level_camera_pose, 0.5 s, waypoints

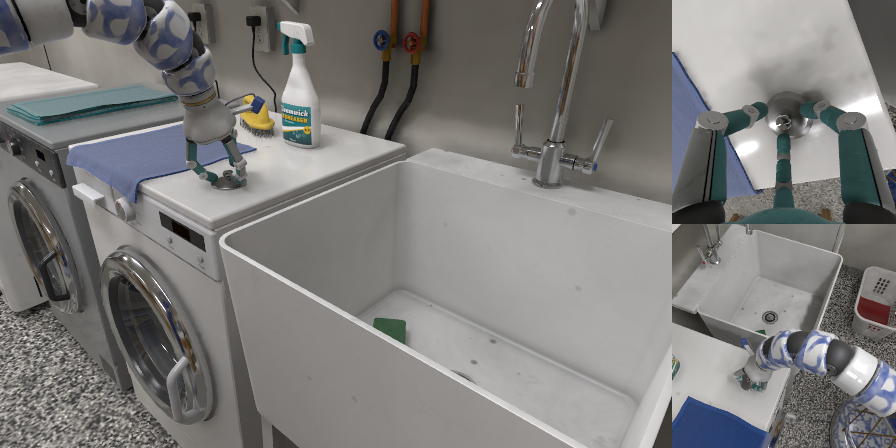R -206 315 845, 13 93 33, -20 35 -91, 43, tips 0 -30 147, 25 15 147, -25 14 146. Camera 643, 0 45 89, 100 0 0
R449579461513593533480535409043t500500500i500500500m500500500

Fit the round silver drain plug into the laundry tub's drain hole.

R449579461513593533480535409004t500514499i487492498m512494498
